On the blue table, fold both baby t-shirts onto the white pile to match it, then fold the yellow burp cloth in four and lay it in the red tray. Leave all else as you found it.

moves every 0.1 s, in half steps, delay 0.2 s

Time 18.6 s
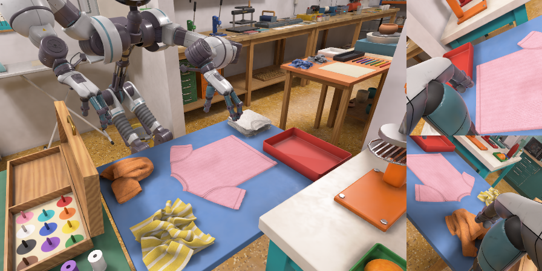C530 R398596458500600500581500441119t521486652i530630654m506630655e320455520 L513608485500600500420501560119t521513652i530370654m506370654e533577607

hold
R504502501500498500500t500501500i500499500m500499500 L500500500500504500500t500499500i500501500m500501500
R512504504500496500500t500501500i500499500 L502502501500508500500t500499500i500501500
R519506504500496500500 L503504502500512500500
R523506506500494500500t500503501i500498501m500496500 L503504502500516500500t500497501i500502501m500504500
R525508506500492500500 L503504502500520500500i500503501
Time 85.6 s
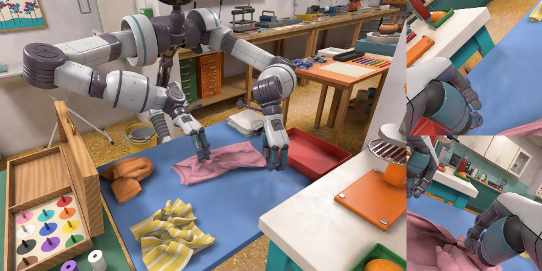C530 R494630437526588461528455415000t521560649i534563653m505568654e369547457 L553629425500600500476500597005t521455654i530430654m506429655e591591557

hold
R499500502 L498500506t500502500i500497501m500498500
R499502502 L496500512t500501500i500498501m500499500
R499504502e506498499 L496500517t500505500i500495500m500496500
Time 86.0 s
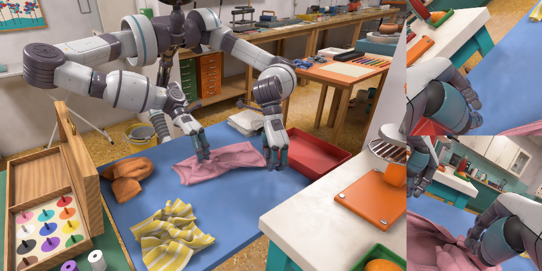C530 R493630437526588461528455415000t521560649i534563653m505568654e369547457 L553630425500600500476500597005t521455654i530430654m506429655e591590557

R499506502500502500500e510496497 L496498519t500501500i500500499m500499500
R500506503 L494498523t500504500i500497500m500496500
R499506504 L493498524t500501500i500499500m500499500
R498506503 L490500525t500504500i500496500m500496500
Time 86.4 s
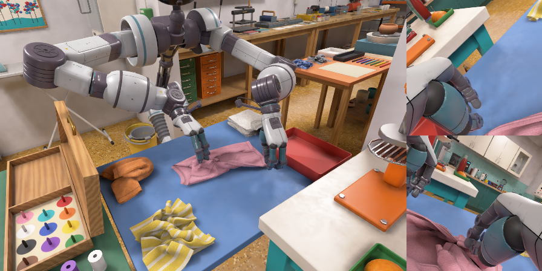C530 R493630437526588461527455415000t521560649i534563653m505568654e370547457 L553629429500600500476500597012t521458654i530426654m506426655e593591559

R499506502501502498500 L490500525t500501500i500499500m501500500
R499508502 L490504525t500504500i500496500m500497500
R500508503 L491506523t500501500i500499500m500499500e511500515
R500506503 L492512521t500504500i500496500m500496500
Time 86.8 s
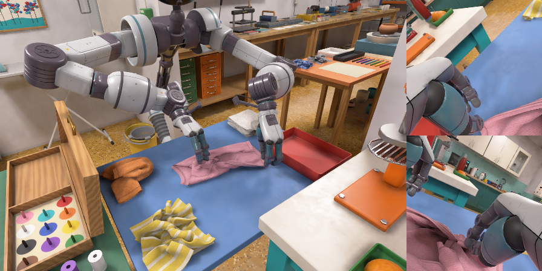C530 R493632438526588461526455415000t521560649i534563653m505568654e371548457 L551629434500600500476500597017t521461654i530423654m506423655e595592563

R502504501500502500500 L492512521t500501500i500499500m500499500
R500504500e510496497 L491514520t500504500i500496500m500496500
R500504500e512488496 L493514517t500501500i500499500m500499500
R500504500e507492497 L495514514t500504500i500496500m500496500
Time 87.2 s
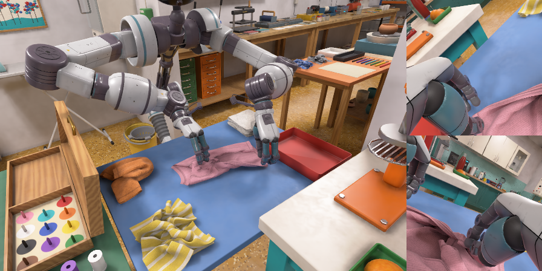C530 R493633438526588461526455415000t521560649i534563653m505568654e371549456 L549631438500600500476500597022t521463654i530421655m506421655e596593566

Re506498499 L496510509t501506500i500494500m500494500
L497506505i500495500
hold
hold
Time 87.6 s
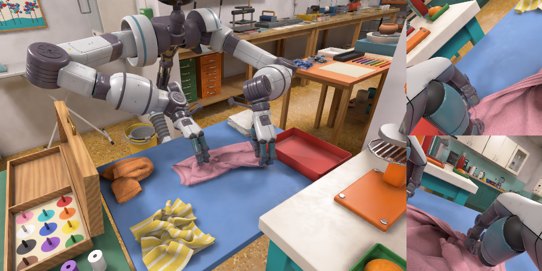C530 R493634438526588461525455414000t521560649i534563653m505568654e373547456 L548634442500600500476500597030t521467654i530416655m506417655e597595568

hold
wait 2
L500502500
L500506500
L500508500
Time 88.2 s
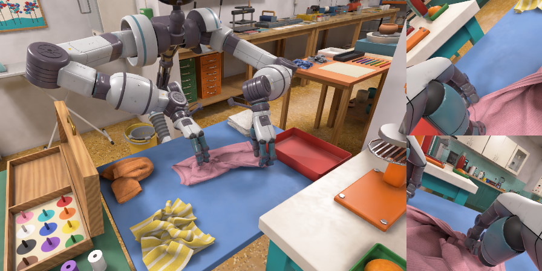C530 R493634438526588461525455414000t521560649i534563653m505568654e373547456 L547634442500600500476500597037t522471654i530414655m506413655e597595568

L500506500
L500506500
L500506500
L500506500
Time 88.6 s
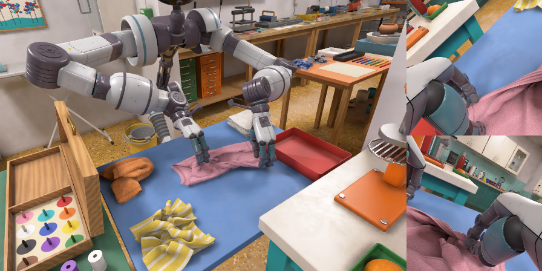C530 R493634438526588461525455414000t521560649i534563653m505568654e373547456 L547636442500600500476500597037t522471654i530414655m506413655e597596569

L500506500
L499508502
L499508502
hold
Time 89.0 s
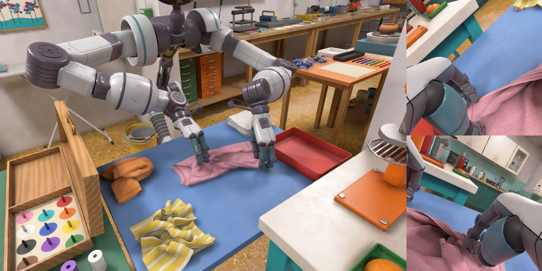C530 R493634438526588461525455414000t521560649i534563653m505568654e373547456 L547637442500600500476500597037t522471654i530414655m506413654e597596569

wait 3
Lt500498500i500502500m500502500
hold
L500506503t500496500i500502500m500503500
Lt500495499m500501500
L500508503t501483496i500509498m500504499
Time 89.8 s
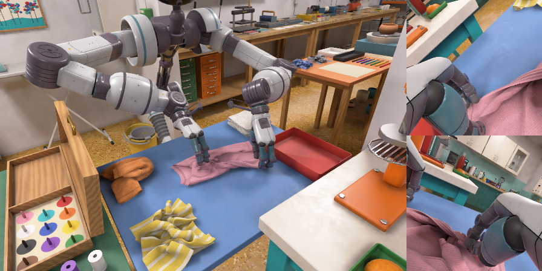C530 R493634438526588461525455414000t521560649i534563653m505568654e373547456 L547637442500600500476500597035t521470653i530415655m506414654e597597569

Lt503471491i499518495m500508497
L500506503t504467488i499522493m500511496
L500504503m500509498
L499502504t502482493i500513496m500507499
